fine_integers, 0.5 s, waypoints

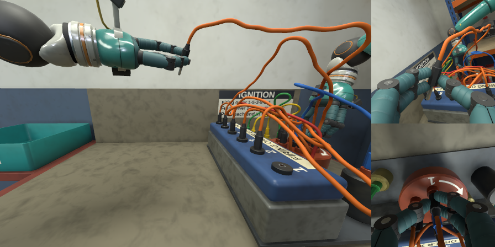R 518 -400 958, -5 33 -94, -99 7 8, 3, tips 0 -10 144, 12 9 146, -12 10 146. L 493 -16 1146, 40 -92 1, -82 -36 -45, 9, tips 0 15 145, 12 -10 146, -12 -12 146. Base. Head -4 13. Camera 199 -6 1071, 97 -7 -23, -7 -100 0
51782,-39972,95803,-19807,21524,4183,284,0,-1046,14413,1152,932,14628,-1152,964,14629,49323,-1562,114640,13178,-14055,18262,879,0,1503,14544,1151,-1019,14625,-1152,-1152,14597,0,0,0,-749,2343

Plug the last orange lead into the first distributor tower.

51848,-39764,94219,-19821,21526,4222,0,0,1121,13239,1152,-993,13716,-1152,-934,13741,49505,-1627,114746,13167,-14062,18265,0,0,557,14152,1152,-318,14332,-1152,-365,14256,9,2,1,-751,2343
